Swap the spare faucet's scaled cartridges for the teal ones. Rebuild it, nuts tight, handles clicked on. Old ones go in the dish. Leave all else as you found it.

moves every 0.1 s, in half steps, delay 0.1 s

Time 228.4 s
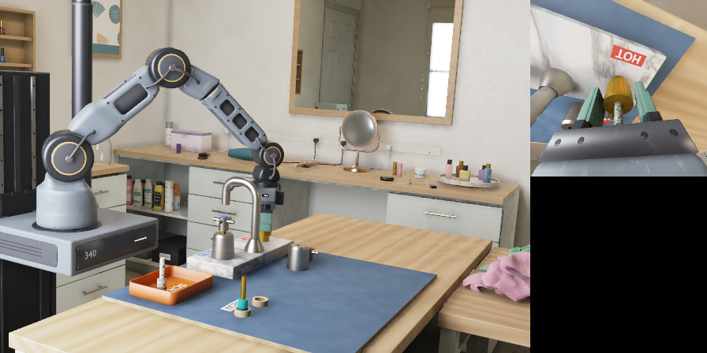C509 R504601662499600500521500598047e442500638

R500500500500612500500
R500500500500612500500
R500500500499610498500
R500500500501612498500
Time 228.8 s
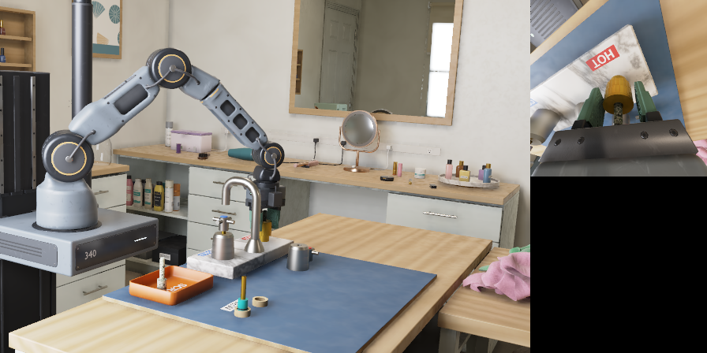C509 R504601662500600500587500550047e442500638

R500498500502610499500
R499500498500612500500
R500500500500610500500
R498500501502604499460
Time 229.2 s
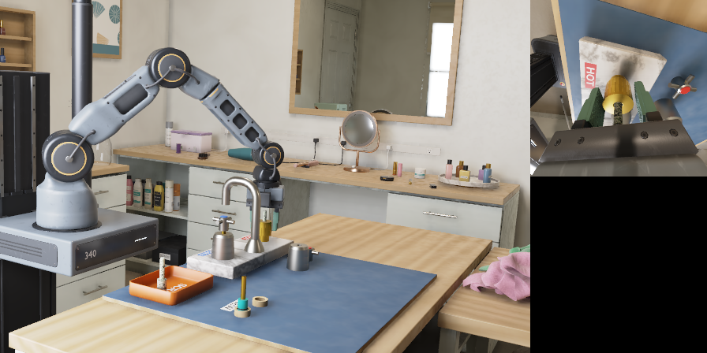C509 R504601662500600500595500470047e442500638

R500500500500566500460
R500500500500518500460
R500500500500458500460
R500500500500412500490
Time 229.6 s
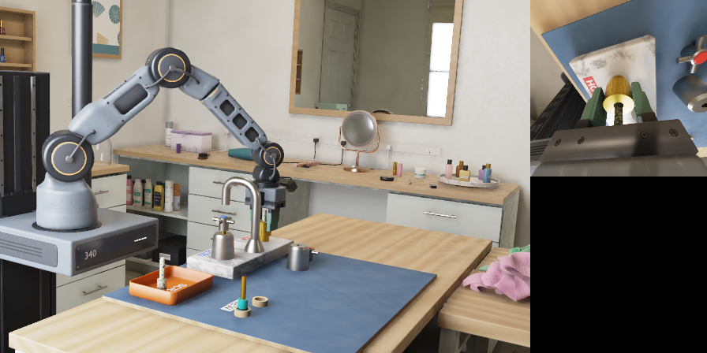C509 R504601662500600500589500455039e442500638

R500500500500392500490
R500500500500390500490
R500500500500388500500
R500500500500388500500
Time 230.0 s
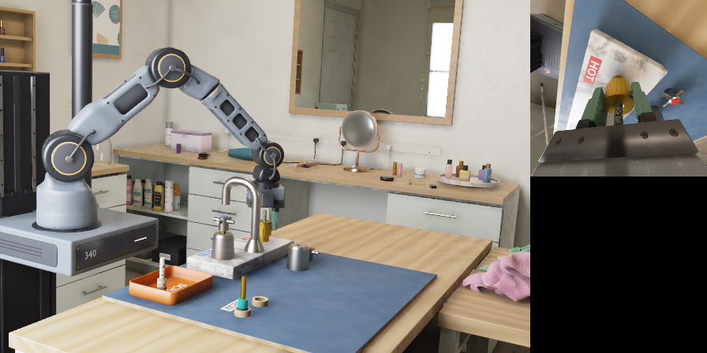C509 R504601662500600500594500534039e442500638

R500500500499388498500
R500500500499390498500
R500500500500388500500
R500500500500386500500
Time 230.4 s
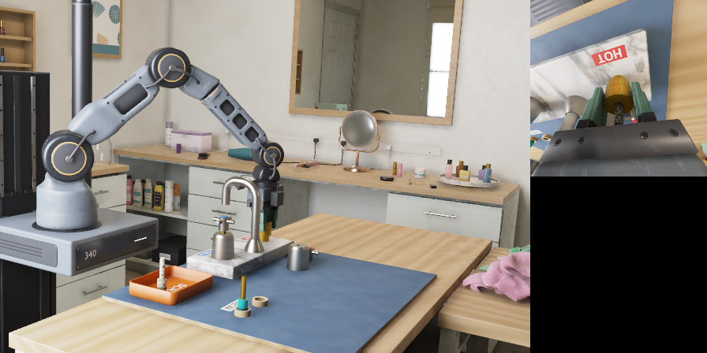C509 R504601662500600500538500593039e442500638

R500500500500388500500
R500500500500396500500
R500500500499434498500
R500500500499476498500
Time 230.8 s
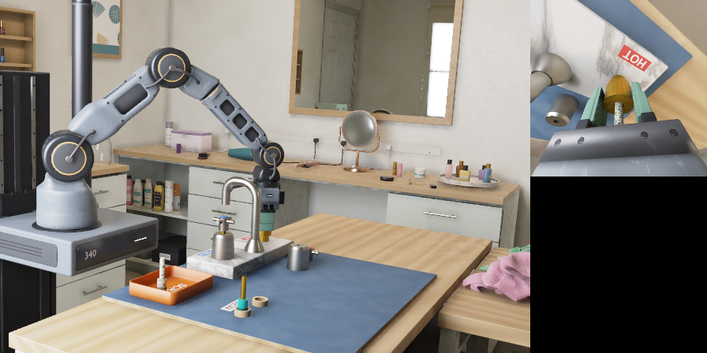C509 R504601662500600500470500595039e442500638

hold
hold
R500500500500500500510
R500500500500506500509
R500500500500546500500
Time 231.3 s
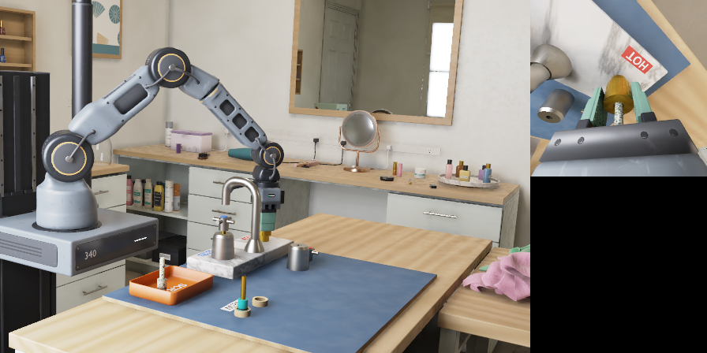C509 R504601662500600500468500595039e442500638

R500500500500588500500
R500500500500608500500
R500500500500610500500
R500500500500610500500
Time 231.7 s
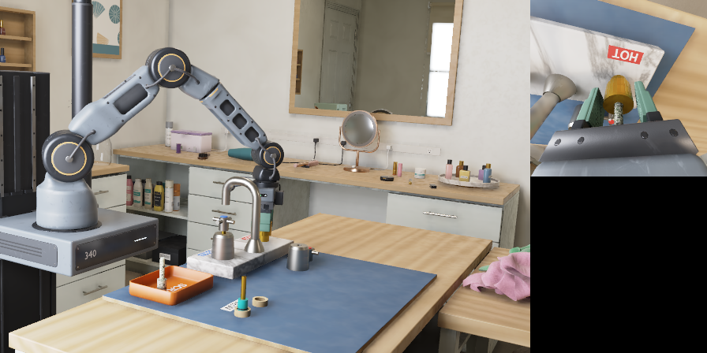C509 R504601662500600500531500595048e442500638

R499498498500612500500
R499498498502612499500
R500500500502610499500
R500500500500610500500
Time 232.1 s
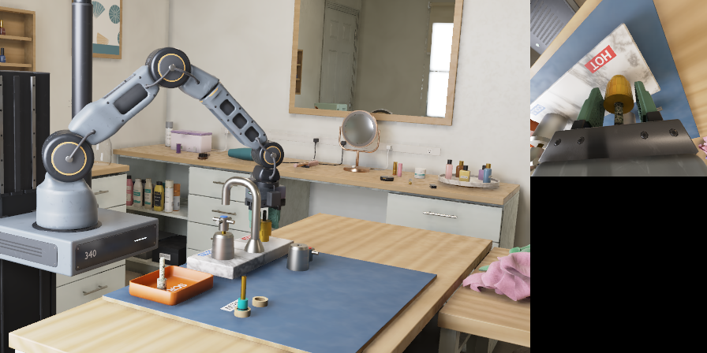C509 R504601662500600500591500541048e441500638

R500500500500612500500
R500500500500610500500
R500500500500604500460
R500500500500566500460
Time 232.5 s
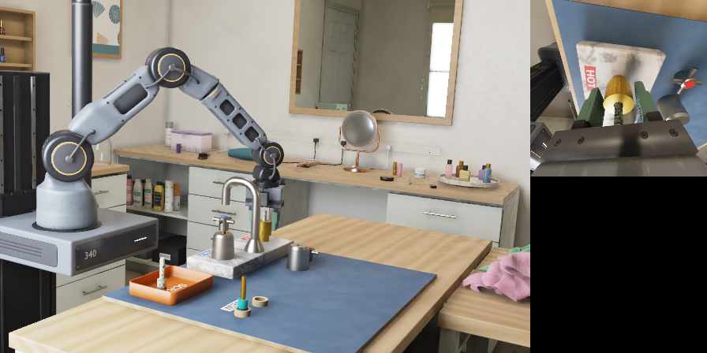C509 R504601662500600500592500461048e442500638

R500500500500518500460
R500500500500458500500
R500500500500412500460
R500500500500392500490
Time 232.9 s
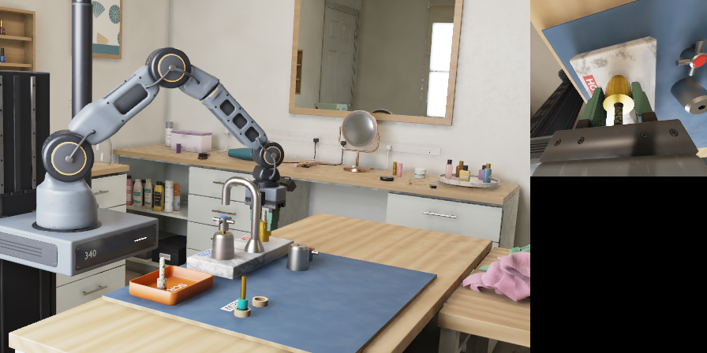C509 R504601662500600500593500464039e442500638

R500500500500390500490
R500500500500388500490
R500500500500388500500
R500500500500388500500
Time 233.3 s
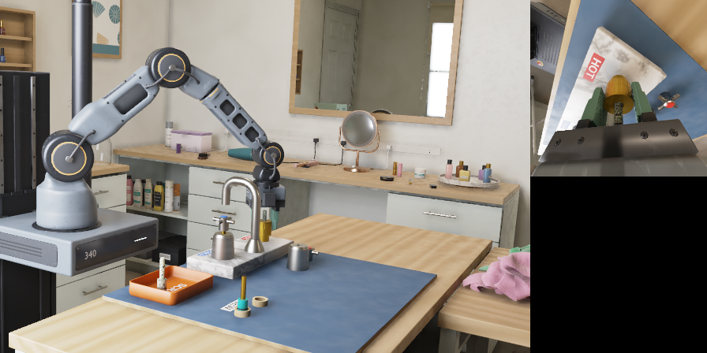C509 R504601662500600500590500544039e442500638

R500500500500388500500
R500500500500390500500
R500500500500388500500
R500500500500388500500
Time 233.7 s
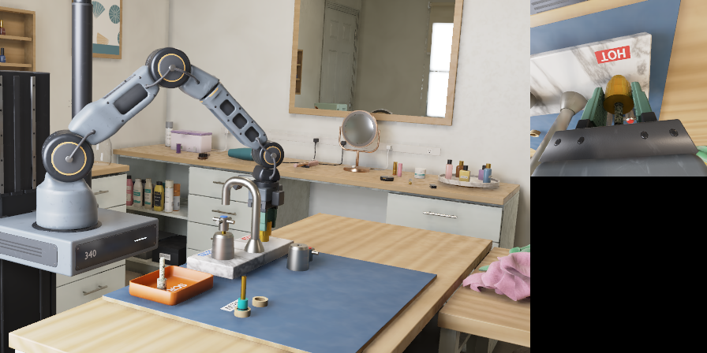C509 R504601662500600500528500596039e442500638

R500500500499396498510
R500500500499434498508
R500500500500482500500
R500500500500540500500
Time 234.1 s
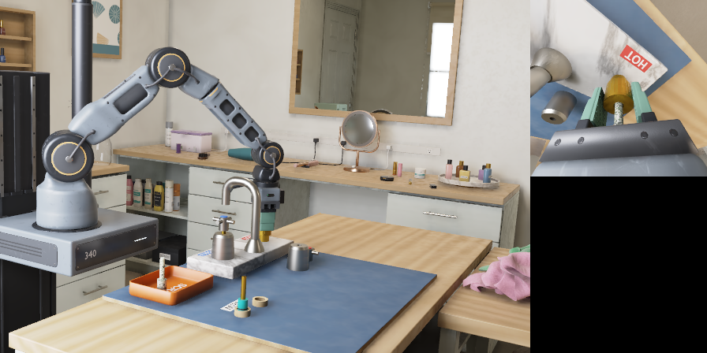C509 R504601662500600500469500595039e441500638

R500500500500588500500
R499500498500608500500
R499500498500610500500
R500500500500612500500
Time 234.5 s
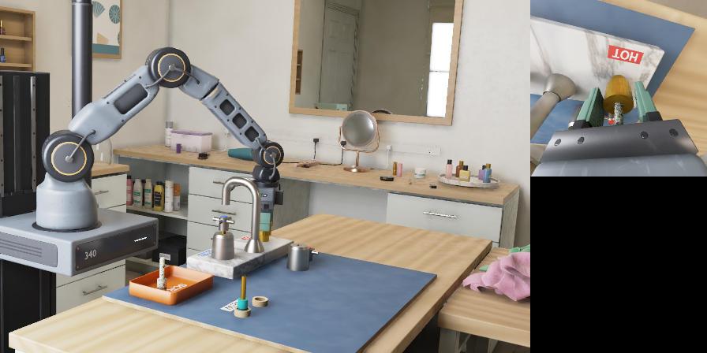C509 R504601662500600500531500595047e441500638

R500500500502612499500
R500500500502612499500
R500498500500612500500
R500500500500612500500
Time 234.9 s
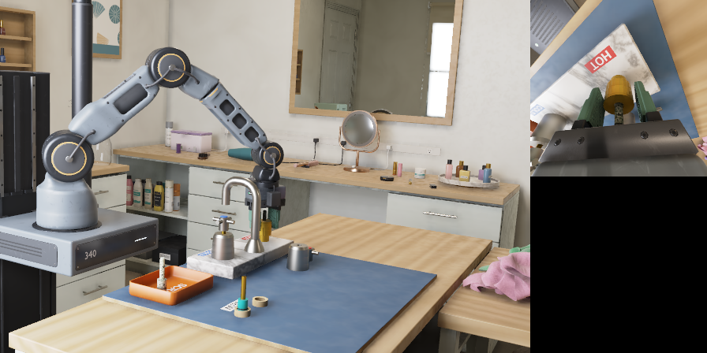C509 R504601662500600500591500541047e441500638

R500500500500610500500
R500500500500612500500
R500500500502604499460
R500500500502566499460
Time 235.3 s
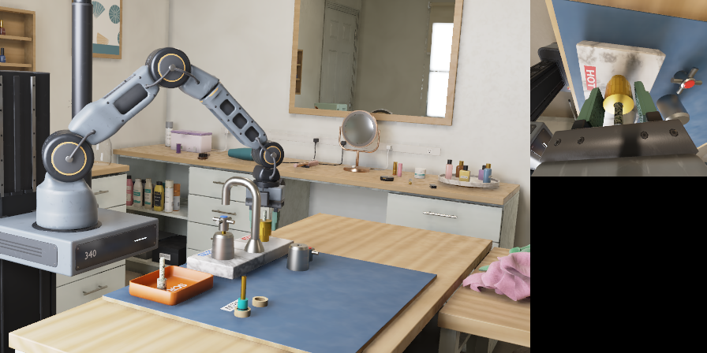C509 R504601662500600500592500461047e442500638

R499498498500518500460
R500500500500458500500
R500500500500412500500
R500500500498392501461
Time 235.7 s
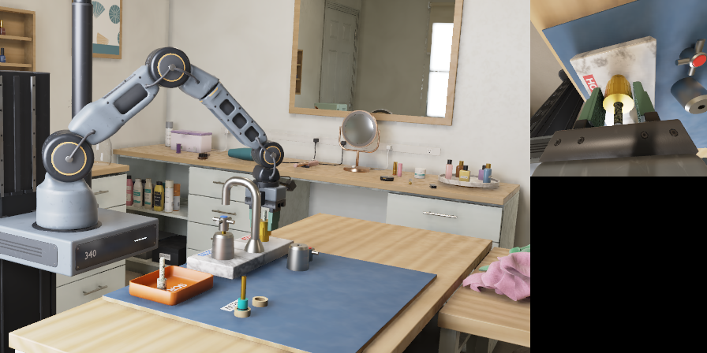C509 R504601662500600500593500463039e441500638

R500500500498388501500
R500500500500388500500
R500500500500388500500
R500500500500388500500
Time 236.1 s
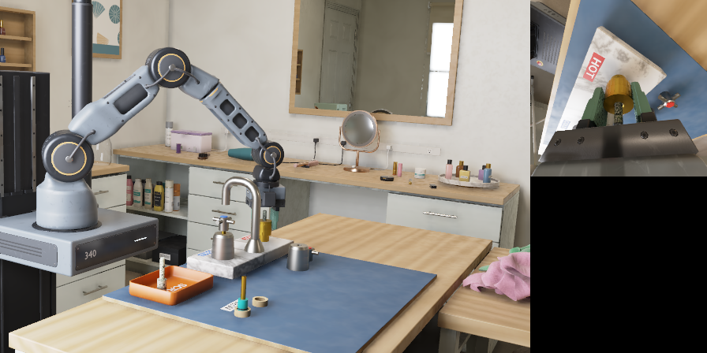C509 R504601662500600500590500544038e441500638

R500500500500388500500
R500500500500388500500
R500500500500388500500
R500500500498390501500
